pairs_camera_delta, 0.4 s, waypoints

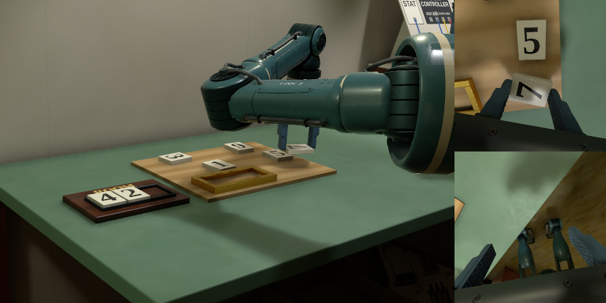R 475 -193 1174, -5 96 27, 100 5 0, 110. L 143 -17 1315, -5 96 27, 95 -4 31, 55. Base. Camera 385, 5 -96 -27

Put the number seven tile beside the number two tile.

R: position x=+0 y=+0 z=+0 | L: position x=-111 y=+10 z=-92 rotation rx=-2.1 ry=+27.0 rz=+7.5 grip=-11 | base forward=+0 left=+0 turn_left=+0.0
